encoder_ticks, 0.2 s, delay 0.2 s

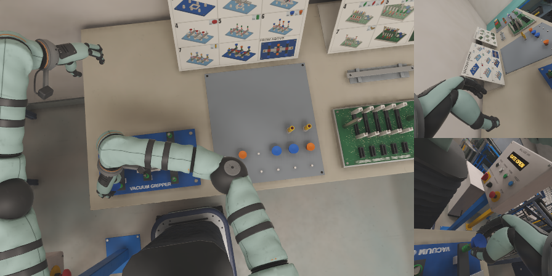R joints 77 8 -63 71 128 -92 -37, 369 145 109, 0 0 -100, -71 71 0, 22, tips 13 22 104, 21 56 105, 6 57 105. L joints 91 31 -43 36 118 -95 -12, 662 124 296, 0 0 -100, -49 87 0, 50, tips 13 -8 105, 20 -71 106, 5 -71 106. Torso joints 297. Base. Camera 308 -125 1042, 17 -2 -99, -15 -99 0
2923,2140,1326,2854,3505,1006,1626,22,13,22,104,21,56,105,6,57,105,3086,2405,1561,2455,3394,968,1916,50,13,-8,105,20,-71,106,5,-71,106,297,0,0,2048

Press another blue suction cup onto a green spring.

2909,2131,1322,2840,3490,1013,1609,6,16,50,93,18,40,100,5,43,100,3086,2405,1561,2455,3394,968,1916,50,13,-8,105,20,-71,105,5,-71,106,297,0,0,2048
